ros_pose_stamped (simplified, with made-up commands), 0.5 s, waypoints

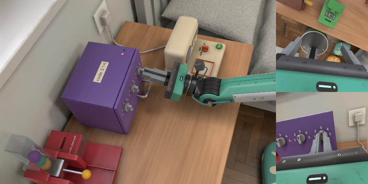R 638 -696 971, 97 -14 21, -14 -99 -1, 8. L 549 -65 1171, 0 0 -100, 0 -100 0, 110. Camera 504 -225 1640, 19 -50 -84, -98 -15 -13
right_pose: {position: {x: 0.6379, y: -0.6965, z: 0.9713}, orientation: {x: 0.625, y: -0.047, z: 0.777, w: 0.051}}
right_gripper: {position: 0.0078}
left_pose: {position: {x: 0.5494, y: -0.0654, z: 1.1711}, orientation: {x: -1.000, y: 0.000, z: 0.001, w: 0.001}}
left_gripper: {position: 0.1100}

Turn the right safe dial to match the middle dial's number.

right_pose: {position: {x: 0.6401, y: -0.6958, z: 0.9724}, orientation: {x: 0.626, y: -0.043, z: 0.777, w: 0.054}}
right_gripper: {position: 0.0238}
left_pose: {position: {x: 0.5501, y: -0.0646, z: 1.1707}, orientation: {x: -1.000, y: 0.000, z: 0.001, w: 0.001}}
